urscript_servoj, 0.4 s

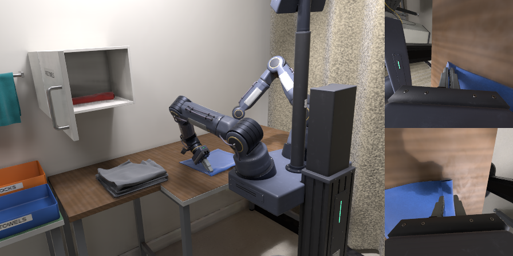R joints 1 50 16 106 -44 47 -45, 411 -113 58, -13 -1 -99, -99 -7 13, 23. L joints 8 74 18 71 -23 89 -60, 401 124 23, -75 -5 -66, 66 5 -75, 3. Torso joints 537. Base. Camera -726 942 665, 81 -52 -28, -55 -83 -6
servoj([0.0156, 0.8664, 0.2764, 1.8563, -0.7717, 0.8228, -0.7845]) # right
rq_move(202) # right
servoj([0.1467, 1.2943, 0.3055, 1.2435, -0.4096, 1.5514, -1.0446]) # left
rq_move(249) # left
set_torso([0.537])
set_base([0.000, 0.000, 0.0000])

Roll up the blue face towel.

servoj([-0.0994, 0.7947, 0.1620, 2.0367, -0.9614, 0.5807, -0.5444]) # right
servoj([0.1464, 1.2951, 0.3055, 1.2418, -0.4095, 1.5524, -1.0445]) # left
rq_move(255) # left
set_base([0.000, 0.000, 0.0005])
